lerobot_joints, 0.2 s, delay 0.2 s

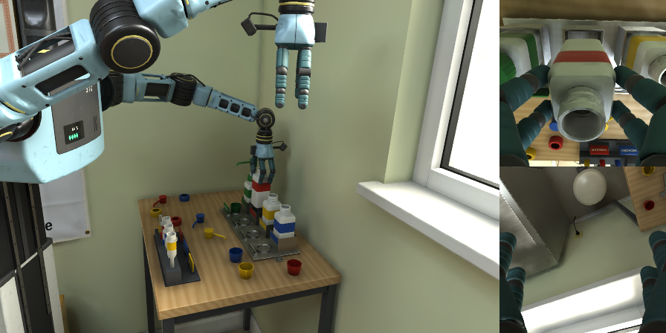R joints 123 -5 -130 16 -40 111 109, 578 -114 561, 0 0 -100, 0 100 0, 112, tips 19 -66 131, 19 66 131, -19 66 131, -19 -66 131. L joints 84 61 -104 59 -82 73 -67, 517 501 184, -1 0 -100, 42 -91 0, 50, tips 19 32 131, 19 -34 131, -19 -34 131, -19 33 131. Torso joints 832. Base. Camera 553 -787 642, -6 95 -31, 100 7 4
{"right_j1.pos": 123.3, "right_j2.pos": -5.5, "right_j3.pos": -130.4, "right_j4.pos": 16.2, "right_j5.pos": -40.4, "right_j6.pos": 111.1, "right_j7.pos": 109.0, "right_grip.pos": 100, "right_thumb_x.pos": 18.6, "right_thumb_y.pos": -65.8, "right_thumb_z.pos": 131.2, "right_index_x.pos": 18.6, "right_index_y.pos": 65.7, "right_index_z.pos": 131.2, "right_middle_x.pos": -18.6, "right_middle_y.pos": 65.7, "right_middle_z.pos": 131.2, "right_ring_x.pos": -18.6, "right_ring_y.pos": -65.7, "right_ring_z.pos": 131.2, "left_j1.pos": 84.0, "left_j2.pos": 60.5, "left_j3.pos": -104.0, "left_j4.pos": 59.1, "left_j5.pos": -82.4, "left_j6.pos": 72.7, "left_j7.pos": -67.4, "left_grip.pos": 45, "left_thumb_x.pos": 18.6, "left_thumb_y.pos": 32.3, "left_thumb_z.pos": 130.6, "left_index_x.pos": 18.6, "left_index_y.pos": -34.1, "left_index_z.pos": 130.9, "left_middle_x.pos": -18.6, "left_middle_y.pos": -33.6, "left_middle_z.pos": 130.8, "left_ring_x.pos": -18.6, "left_ring_y.pos": 32.9, "left_ring_z.pos": 130.8, "t1.pos": 832.4, "forward.pos": 0.0, "left.pos": 0.0, "turn_left.pos": 0.0}

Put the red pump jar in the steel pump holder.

{"right_j1.pos": 123.0, "right_j2.pos": -5.7, "right_j3.pos": -130.4, "right_j4.pos": 15.6, "right_j5.pos": -40.4, "right_j6.pos": 111.3, "right_j7.pos": 108.8, "right_grip.pos": 100, "right_thumb_x.pos": 18.6, "right_thumb_y.pos": -65.8, "right_thumb_z.pos": 131.2, "right_index_x.pos": 18.6, "right_index_y.pos": 65.7, "right_index_z.pos": 131.2, "right_middle_x.pos": -18.6, "right_middle_y.pos": 65.7, "right_middle_z.pos": 131.2, "right_ring_x.pos": -18.6, "right_ring_y.pos": -65.7, "right_ring_z.pos": 131.2, "left_j1.pos": 83.6, "left_j2.pos": 59.2, "left_j3.pos": -103.9, "left_j4.pos": 56.8, "left_j5.pos": -82.2, "left_j6.pos": 72.0, "left_j7.pos": -69.2, "left_grip.pos": 32, "left_thumb_x.pos": 18.6, "left_thumb_y.pos": 17.2, "left_thumb_z.pos": 127.4, "left_index_x.pos": 18.6, "left_index_y.pos": -11.1, "left_index_z.pos": 125.9, "left_middle_x.pos": -18.6, "left_middle_y.pos": -11.6, "left_middle_z.pos": 125.8, "left_ring_x.pos": -18.6, "left_ring_y.pos": 12.8, "left_ring_z.pos": 126.7, "t1.pos": 832.4, "forward.pos": -0.1, "left.pos": -0.1, "turn_left.pos": 0.0}
